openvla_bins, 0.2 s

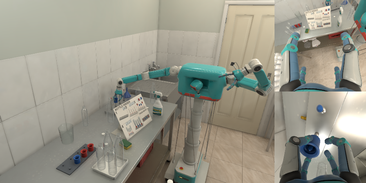R -217 92 2145, -13 92 36, 55 37 -75, 47, tips 0 -35 123, 25 0 121, 0 25 121, -36 0 123. L 636 -67 1382, -70 50 51, 6 -68 73, 126, tips 0 73 123, 73 0 123, 0 -73 123, -73 0 123. Base. Camera 1041, 1 -92 -39

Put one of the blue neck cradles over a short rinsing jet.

127 144 134 128 128 128 73 128 125 129 134 128 130 128 133 131 123 128 130 128 128 128 128 128 128 255 128 128 128 128 128 128 128 128 128 128 128 128 128 128 128
